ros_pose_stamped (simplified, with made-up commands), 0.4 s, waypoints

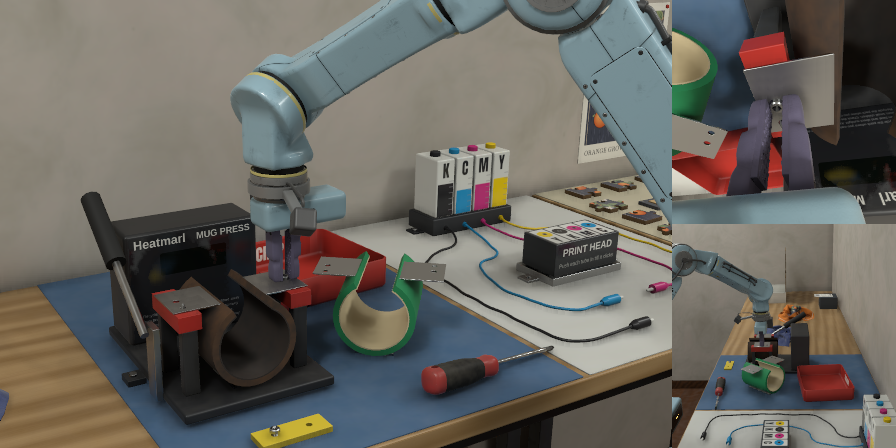R 474 331 125, 0 0 -100, -4 100 0, 10. Camera -409 760 497, 83 -47 -31, -49 -87 0
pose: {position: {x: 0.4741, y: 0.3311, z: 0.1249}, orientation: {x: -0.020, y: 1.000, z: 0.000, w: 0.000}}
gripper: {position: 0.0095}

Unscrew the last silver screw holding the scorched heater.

pose: {position: {x: 0.4693, y: 0.3289, z: 0.1245}, orientation: {x: -0.453, y: 0.891, z: 0.000, w: 0.001}}
gripper: {position: 0.0000}
